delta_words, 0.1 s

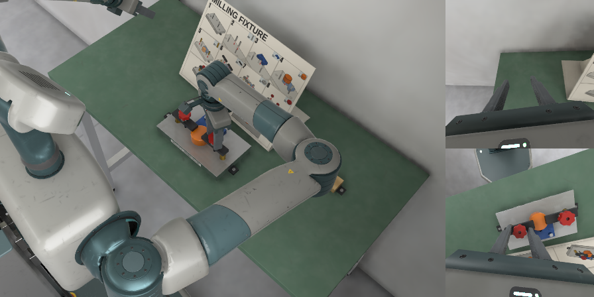R -5 1181 797, 0 100 0, -36 0 93, 46. L -243 1121 1258, 36 77 53, 82 0 -57, 60. Camera 2124, 1 84 54, 100 -2 0

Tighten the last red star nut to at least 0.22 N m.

R near 1 ccw 38 L right 0
